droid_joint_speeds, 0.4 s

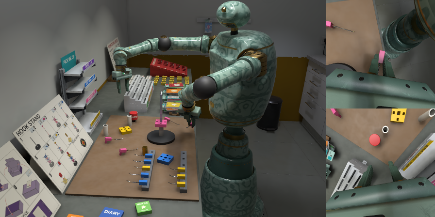R joints 98 23 -105 49 -105 98 -128, 620 -233 990, -4 6 -100, 85 53 0, 45. L joints 89 30 -118 121 97 -55 154, 279 49 873, -24 -32 -92, -78 63 -1, 13. Torso joints 357. Base. Camera 713 1418 1549, -18 -91 -38, -98 20 0

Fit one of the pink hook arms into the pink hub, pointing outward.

[0.00, 0.00, 0.00, 0.00, 0.00, 0.00, 0.00, 0.59, 0.27, -0.66, 0.03, -0.30, 0.38, -0.70, -1.05, 1.00, 0.000, 0.000, 0.000, 0.000]
